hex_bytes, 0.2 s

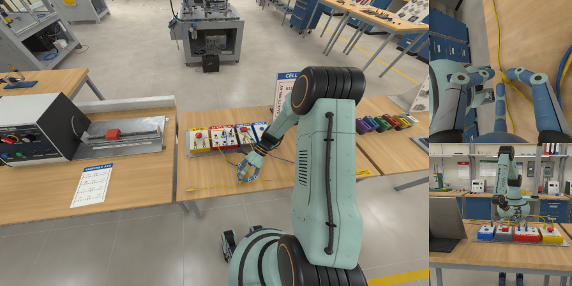R 135 678 276, -51 68 -53, 46 74 49, 24, tips 0 -20 145, 17 10 145, -17 10 145. Base. Camera 716, 0 81 58, 100 0 0

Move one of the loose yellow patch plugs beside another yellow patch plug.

7D680B82F800800800F0D8007FD8008098087FC7FC8037FC800800800
